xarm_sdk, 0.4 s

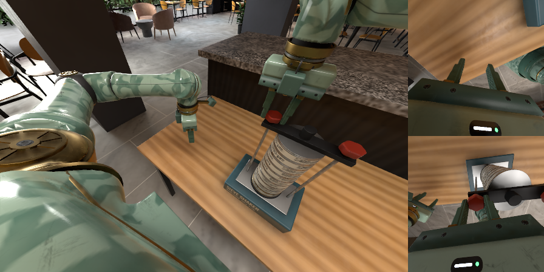R 467 86 363, 0 0 -100, 13 -99 0, 35. L 408 328 174, 1 -1 -100, -69 -73 0, 50. Base. Camera 158 51 575, 51 43 -74, 64 -77 0
right.set_servo_cartesian([466.8, 85.9, 362.7, -179.8, 0.0, 7.3])
right.set_gripper_position(272)
left.set_servo_cartesian([408.4, 328.1, 173.9, 179.9, -0.5, -43.3])
left.set_gripper_position(385)
base.move(0.0, 0.0, 0.0)

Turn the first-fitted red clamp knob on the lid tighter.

right.set_servo_cartesian([467.4, 86.2, 362.2, -179.9, 0.1, -46.0])
right.set_gripper_position(185)
left.set_servo_cartesian([408.4, 328.0, 174.0, 180.0, -0.5, -43.3])
base.move(0.0, 0.1, 0.0)
